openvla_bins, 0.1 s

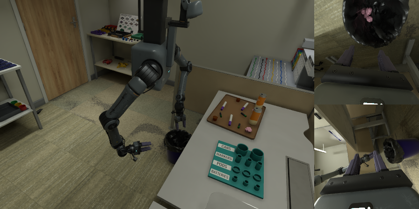R -60 314 1414, 92 -8 37, -14 84 52, 41. L 221 213 1740, 11 94 32, 85 -26 45, 70. Base. Camera 1581, 4 -83 -56

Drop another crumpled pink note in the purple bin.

128 128 128 128 128 128 110 132 114 115 126 129 126 190 128 128 128
